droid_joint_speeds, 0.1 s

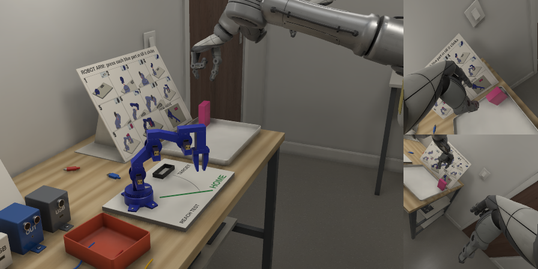R joints 64 106 -49 115 -77 59 -165, 498 -362 301, 0 0 -100, 96 29 0, 104, tips 9 -10 133, 25 112 135, 6 113 135, -11 113 131. L joints 102 35 -96 93 65 -70 90, 742 3 194, 1 8 -100, -100 -6 -2, 24, tips 14 -23 134, 16 -79 135, 7 -47 80, -11 -43 71. Torso joints 705. Camera 52 1268 545, 45 -81 -36, -87 -48 0

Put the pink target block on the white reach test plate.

[0.02, -0.01, 0.01, -0.01, 0.00, 0.03, 0.01, 0.00, 0.000, 0.000, 0.000, 0.000, 0.000, 0.000, 0.000, 0.000, 0.000, 0.000, 0.000, 0.000, 0.04, -0.01, -0.05, 0.00, 0.00, 0.03, 0.09, 0.77, 0.000, 0.000, 0.000, 0.000, 0.000, 0.000, 0.000, 0.000, 0.000, 0.000, 0.000, 0.000, -0.008]
